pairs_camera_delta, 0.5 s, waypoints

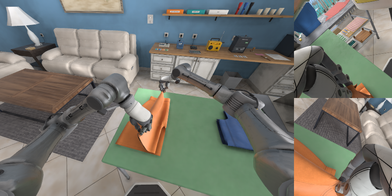R 133 -60 799, 0 73 69, -87 -33 35, 0, tips 18 47 134, 18 62 135, 5 57 136, -11 54 132. L -25 148 446, 0 73 68, -91 -29 31, 0, tips 17 -39 135, 27 -54 136, 7 -55 137, -11 -51 132. Base. Camera 636, 0 -73 -69

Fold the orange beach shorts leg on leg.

R: position x=+12 y=+11 z=-12 rotation rx=-0.1 ry=+0.7 rz=+0.7 thumb thumb_x=+4 thumb_y=+36 thumb_z=-20 index index_x=+3 index_y=-20 index_z=-9 middle middle_x=+1 middle_y=-11 middle_z=-6 ring ring_x=+0 ring_y=+0 ring_z=+0 | L: position x=+4 y=+9 z=-10 rotation rx=+0.0 ry=+1.0 rz=+1.0 thumb thumb_x=+6 thumb_y=-40 thumb_z=-20 index index_x=-8 index_y=+23 index_z=-11 middle middle_x=-2 middle_y=+15 middle_z=-8 ring ring_x=+0 ring_y=+0 ring_z=+0 | base forward=+13 left=-3 turn_left=+1.2
